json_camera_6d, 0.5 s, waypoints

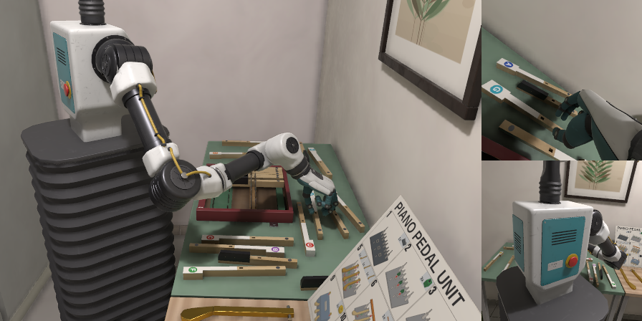R 219 139 1178, 2 91 42, 100 0 -4, 20, tips 15 30 125, 24 64 125, 6 64 126, -10 40 66, -22 39 59. Base. Camera 665, 2 -91 -42
{"arm": {"position": [0.219, 0.139, 1.178], "rotation": [0.036, -0.416, 0.909, 0.999, -0.001, -0.040], "gripper": 0.020, "thumb": [0.015, 0.030, 0.125], "index": [0.024, 0.064, 0.125], "middle": [0.006, 0.064, 0.126], "ring": [-0.010, 0.040, 0.066], "little": [-0.022, 0.039, 0.059]}, "base": [0.000, 0.000, 0.000]}

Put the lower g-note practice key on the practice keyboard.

{"arm": {"position": [0.219, 0.170, 1.191], "rotation": [0.037, -0.415, 0.909, 0.999, -0.007, -0.044], "gripper": 0.019, "thumb": [0.015, 0.030, 0.125], "index": [0.024, 0.064, 0.126], "middle": [0.006, 0.065, 0.126], "ring": [-0.010, 0.040, 0.066], "little": [-0.021, 0.040, 0.060]}, "base": [0.000, 0.000, 0.000]}
